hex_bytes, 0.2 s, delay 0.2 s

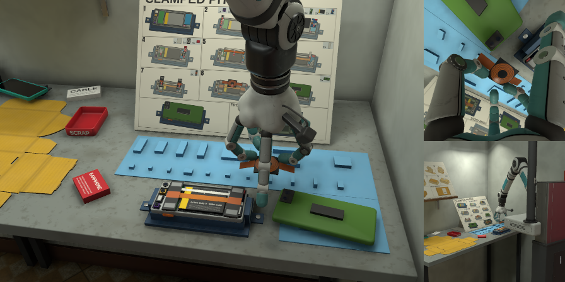R 82 423 557, 2 100 9, -88 -2 48, 37, tips 0 -29 133, 110 -36 132, 15 21 133, -15 19 133, -108 -35 134. Base. Camera 485, -2 57 82, 100 4 0

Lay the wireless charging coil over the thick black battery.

9599097E9800800800C75800800800800800800800800800800800800800800800800800800
